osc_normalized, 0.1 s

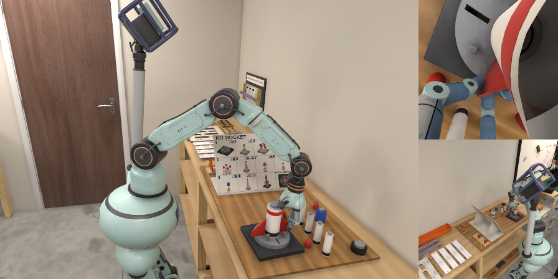R 487 -277 932, -9 -2 -100, -5 100 -1, 0, tips 0 -12 144, 3 3 144, -7 4 144. Base. Camera -28 -1072 1595, 23 91 -34, 97 -23 2

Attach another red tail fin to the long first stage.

[0.000, 0.000, 0.000, 0.000, 0.000, 0.000, 0.86, 0.000, -0.035, 0.024, 0.049, 0.032, 0.056, -0.046, 0.028, 0.052, 0.000, 0.000, 0.000]
